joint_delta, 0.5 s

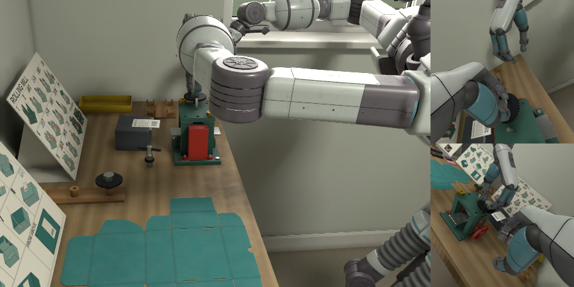R joints 141 85 -118 111 106 -44 -22, 649 -423 197, 11 9 -99, 76 63 14, 37, tips 21 29 153, 33 87 154, 9 86 154. L joints 116 11 -89 87 87 -57 7, 702 -254 201, -2 4 -100, -35 94 5, 17, tips 23 -40 153, 34 -77 154, 9 -77 154. Torso joints 464. Base. Camera 503 1159 758, 8 -88 -47, -99 -11 5

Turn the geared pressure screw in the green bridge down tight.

R502501501502498498502500t500500500i500500500m500500500 L474483540439618452233484t502471489i497516495m499516493 T499 B500500500
